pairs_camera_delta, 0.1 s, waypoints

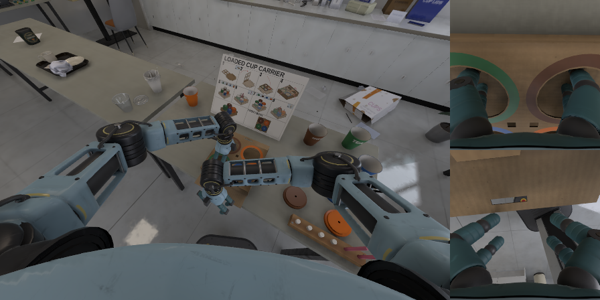R -36 208 609, 0 63 78, 83 43 -34, 64, tips 19 -40 124, 19 40 124, -19 40 124, -19 -40 123. L -1 32 723, 0 56 83, 48 -73 49, 112, tips 19 66 131, 19 -67 131, -19 -67 131, -19 66 131. Base. Head 6 56. Camera 631, 0 -56 -83

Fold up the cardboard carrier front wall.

R: position x=+5 y=-8 z=+5 rotation rx=+0.6 ry=-0.6 rz=+0.5 grip=-1 thumb thumb_x=+0 thumb_y=+0 thumb_z=+0 index index_x=+0 index_y=+0 index_z=-1 middle middle_x=+0 middle_y=+0 middle_z=+0 ring ring_x=+0 ring_y=+0 ring_z=+0 | L: position x=+0 y=+7 z=+9 rotation rx=+0.3 ry=-0.1 rz=-0.1 grip=-10 thumb thumb_x=-1 thumb_y=-2 thumb_z=+1 index index_x=+0 index_y=+4 index_z=+1 middle middle_x=+0 middle_y=+4 middle_z=+1 ring ring_x=+0 ring_y=-2 ring_z=+1 | base forward=+0 left=+0 turn_left=+0.0 | head pan=-0.2 tilt=-0.1
